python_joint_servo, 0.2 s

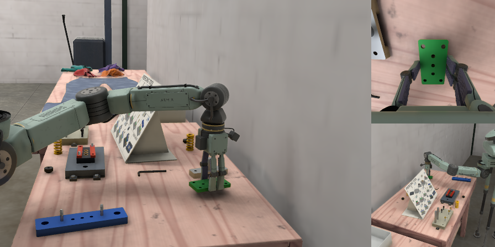R joints -27 102 84 80 -100 -98 135, 794 -138 41, 0 0 -100, -16 -99 0, 58. Torso joints 600. Base. Camera 79 -1001 497, 56 79 -25, 82 -58 4
arm.servo_j([-0.473, 1.772, 1.471, 1.391, -1.749, -1.704, 2.357])
arm.gripper.move(0.058)
torso.move(0.600)
base.move(0.000, 0.000, 0.000)

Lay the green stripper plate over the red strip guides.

arm.servo_j([-0.607, 1.798, 1.447, 1.519, -1.791, -1.704, 2.194])
arm.gripper.move(0.052)
